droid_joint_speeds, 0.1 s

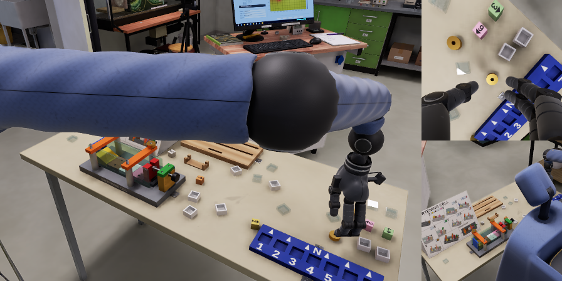R joints 109 75 -130 71 -71 11 -124, 634 -884 72, -2 0 -100, -86 -51 2, 53, tips 0 -38 176, 15 37 178, -15 37 178. Torso joints 784. Base. Camera -103 -865 727, 75 40 -53, 48 -88 2

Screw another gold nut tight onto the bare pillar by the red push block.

[0.13, -0.03, -0.20, 0.01, 0.06, 0.06, 0.03, 0.66, 0.000, 0.000, 0.000, 0.000, 0.000, 0.000, 0.000, 0.000, 0.000, -0.005, 0.000, 0.000, 0.00]
